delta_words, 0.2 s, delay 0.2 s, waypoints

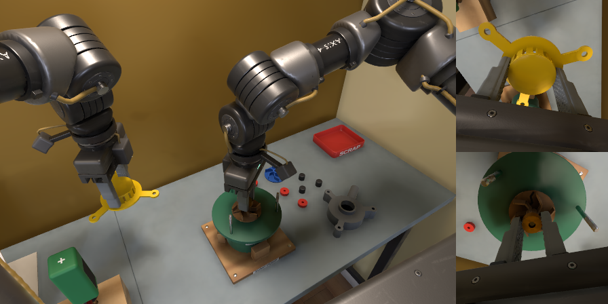R 20 485 412, 0 100 0, -42 0 -91, 25. L -229 413 387, 0 100 0, 3 0 100, 55. Camera 1432, -3 65 76, 100 4 0

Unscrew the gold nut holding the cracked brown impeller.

R up 1 ccw 55 close 25 L up 1 close 10
